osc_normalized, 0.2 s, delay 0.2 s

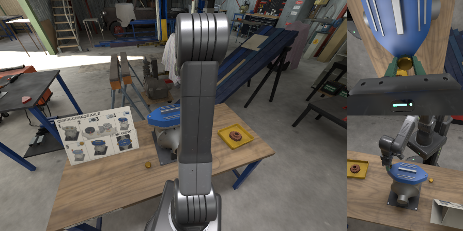R 546 90 310, 0 0 -100, 86 52 0, 37. Camera -87 23 793, 72 20 -67, 27 -96 0

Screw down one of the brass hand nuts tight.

[0.000, 0.000, 0.000, -0.001, 0.000, -0.491, 0.51]
